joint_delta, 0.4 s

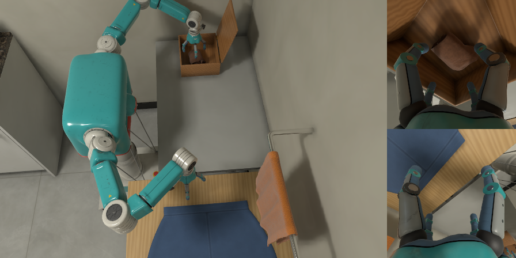R joints 68 94 -49 117 106 -96 -47, 378 -396 221, 0 0 -100, 0 100 0, 126, tips 0 -73 123, 72 0 123, 0 72 123, -72 0 123. L joints 96 81 -107 90 -72 68 25, 483 453 105, 1 0 -100, 100 6 0, 106, tips 0 60 123, 60 0 123, 0 -59 123, -60 0 123. Torso joints 379. Camera 379 -842 1429, 4 50 -87, 100 -8 -1

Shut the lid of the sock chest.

R464483524496486494503500 L451491547489484512502501t500500500i499500500m500500500r501500500 T542
